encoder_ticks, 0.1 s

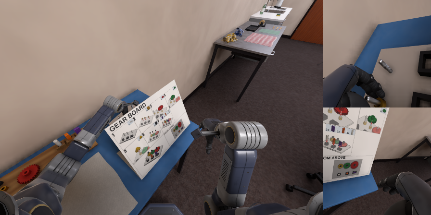R joints -9 18 6 135 -4 -116 0, 387 -182 1010, 0 0 -100, 100 0 0, 96, tips 15 -12 123, 21 106 124, 4 106 125, -13 107 122, -28 104 102. L joints 34 47 -59 70 19 -66 36, 636 234 869, 0 -1 -100, -98 -21 0, 19, tips 14 -28 125, 23 -62 125, 6 -63 126, -10 -43 56, -22 -42 51. Torso joints 614. Base. Head 0 46. Camera 114 1 1477, 70 0 -72, 0 -100 0
1942,2248,2114,3586,2002,734,2050,96,15,-12,123,21,106,124,4,106,125,-13,107,122,-28,104,102,2433,2588,1373,2850,2264,1292,2460,19,14,-28,125,23,-62,125,6,-63,126,-10,-43,56,-22,-42,51,614,0,0,2048,2049,2569

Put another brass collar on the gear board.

1942,2248,2115,3586,2002,734,2050,96,15,-12,123,21,106,124,4,106,125,-13,107,122,-28,104,102,2433,2588,1373,2850,2264,1293,2460,37,15,-21,125,24,-72,125,6,-75,125,-10,-42,59,-22,-41,53,614,0,0,2048,2050,2569
